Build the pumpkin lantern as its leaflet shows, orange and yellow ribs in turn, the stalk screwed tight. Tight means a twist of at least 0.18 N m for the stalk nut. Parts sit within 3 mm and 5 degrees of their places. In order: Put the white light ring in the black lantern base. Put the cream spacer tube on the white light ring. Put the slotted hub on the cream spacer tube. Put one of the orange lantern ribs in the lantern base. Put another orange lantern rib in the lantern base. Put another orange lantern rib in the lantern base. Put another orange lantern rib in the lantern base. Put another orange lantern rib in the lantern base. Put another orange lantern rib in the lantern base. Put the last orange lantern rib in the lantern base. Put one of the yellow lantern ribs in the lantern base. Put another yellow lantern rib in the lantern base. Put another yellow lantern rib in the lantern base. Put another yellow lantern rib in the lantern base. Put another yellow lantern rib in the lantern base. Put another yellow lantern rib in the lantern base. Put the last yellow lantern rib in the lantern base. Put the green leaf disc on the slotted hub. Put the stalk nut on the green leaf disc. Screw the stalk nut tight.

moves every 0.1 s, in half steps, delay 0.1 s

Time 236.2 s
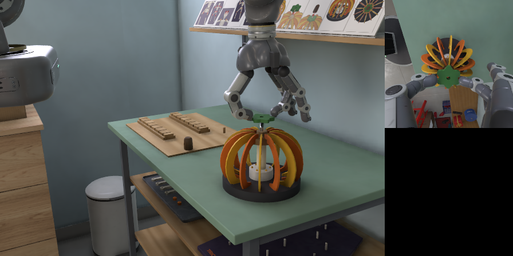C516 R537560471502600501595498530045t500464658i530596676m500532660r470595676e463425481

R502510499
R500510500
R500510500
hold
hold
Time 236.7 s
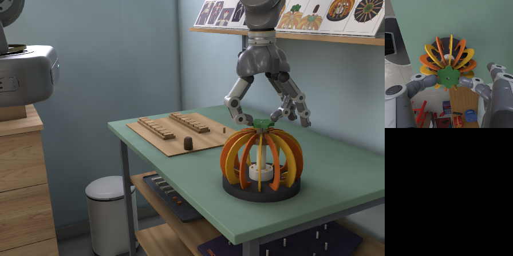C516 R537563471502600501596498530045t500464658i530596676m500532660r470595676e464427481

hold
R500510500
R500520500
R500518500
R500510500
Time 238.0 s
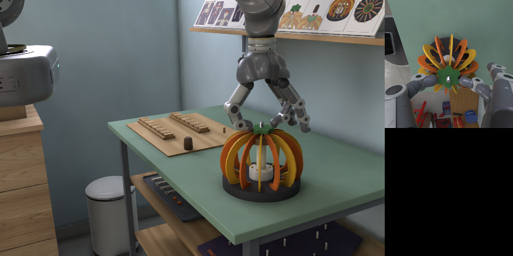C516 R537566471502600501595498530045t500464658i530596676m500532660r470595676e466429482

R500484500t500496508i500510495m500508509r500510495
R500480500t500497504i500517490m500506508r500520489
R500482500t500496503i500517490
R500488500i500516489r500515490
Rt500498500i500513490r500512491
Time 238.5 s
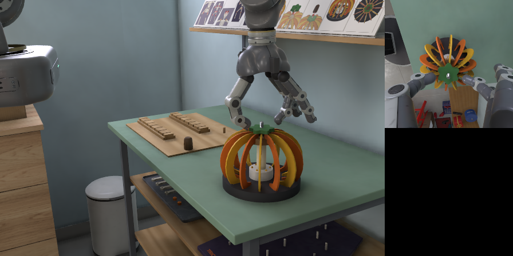C516 R537562471502600501596497530060t500458668i530610668m500541669r470611667e464426481

Rt500501498i500509492r500509493
Rr500506495
R500498500t500504496i500503497m500496494
R498488501t500511490m500495492
R495474503m500495492e482488503
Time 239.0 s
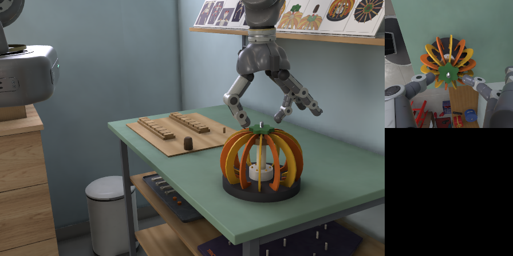C516 R537562471502600501595498530058t500458667i530623658m500539668r470624658e464426481

R485460518500498500500m500495496e470480506
R472456537500496500500t500497499m500495499e457472508
R454464564498492501500t500496500e447474515
R442476585498488501500t500498501m500498500e442478521
R434492598498486501500t500501501e444486527
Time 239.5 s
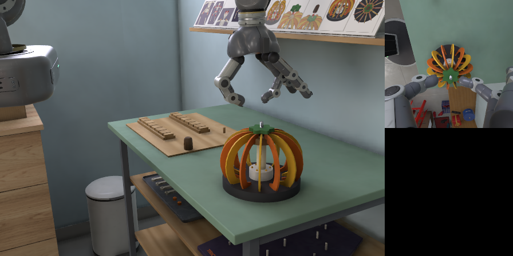C516 R531552479502600502594497533043t500465657i530624657m500531660r470624657e454420483

R431506600500484503500t500503501e450496533
R432520599500482503500t500501501i500499501m500495498r500499501
R434530598498482501500t500501500i500501500m500500499r500501500
R435540595498482501500t500501500m500501500
R435548592501482502500
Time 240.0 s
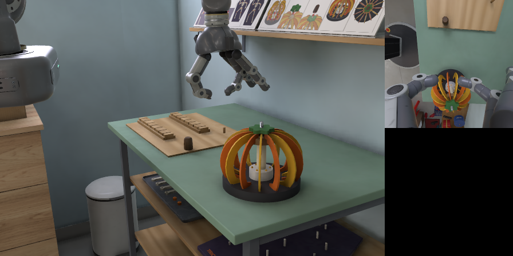C516 R513555506501600500588499547039t500466658i530624657m500528659r470625657e440419492

R439556587501484502500
R444564583500486500500e481542550
R451568573500488500500e486546549
R460568558500490500500e494546541
R475564534503494500500e505540531
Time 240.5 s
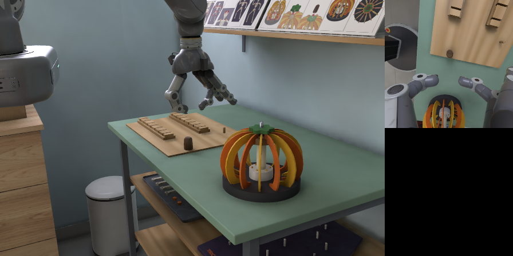C516 R496573531500600499580500560040t500467658i530625657m500530660r470624658e435432507

R488556518503496500500e512534521
R495540506
R498526501
R500514500
R502508499
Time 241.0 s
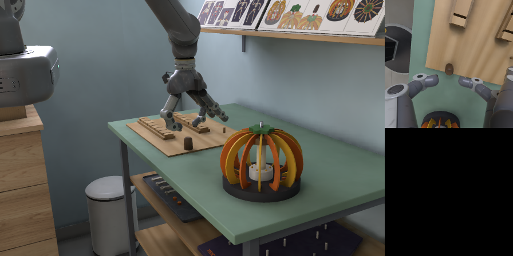C516 R493585535500600500578500562040t500467658i530625657m500530660r470624658e437439510

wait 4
R500500500
hold
hold
R500512500
R501526502
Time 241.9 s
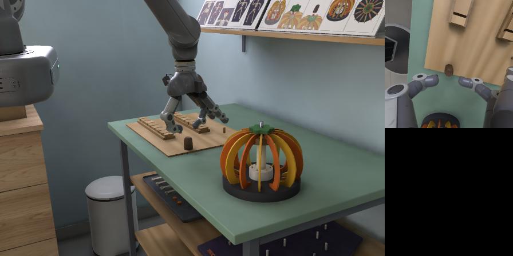C516 R493586535500600500578500562040t500467658i530625657m500530660r470624658e438439510

R501538502
R501542502
R500538497
R502526499
R500516500
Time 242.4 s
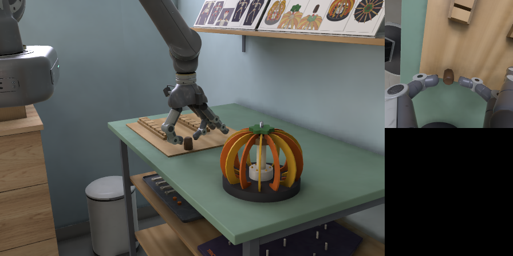C516 R494596535500600500578500562040t500467658i530625657m500530660r470624658e442446513

R498510501
hold
hold
hold
Rt500505500m500496501
R502500499500502500500t500506500
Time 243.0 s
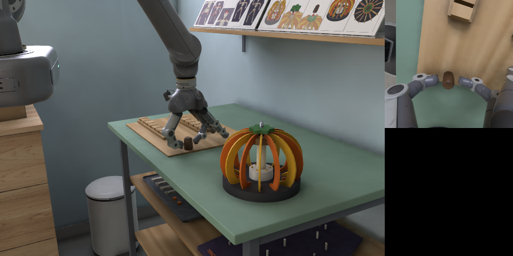C516 R493598536500600500578500562040t500467658i530625657m500530660r470624658e442447513

Rm500495500
Rt500504500m500495500
Rm500495500
Rt500503500m500495500
Rt500503500m500495500
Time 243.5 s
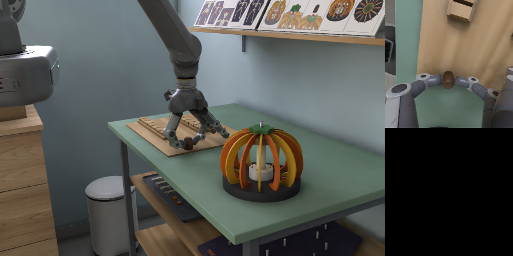C516 R494598536500600500579500562026t500473659i530625657m500523660r470624658e442447513

Rt500504499m500495499
Rt500502498i500498501m500495497r500500499
Rt500508495i500495504m500485492r500497502
R500498500t500513492i500493506m500477486r500494505
R500488500t500515492i500492506m500476486r500493505
R502474496500498500500t500516492i500492506m500475486r500494504
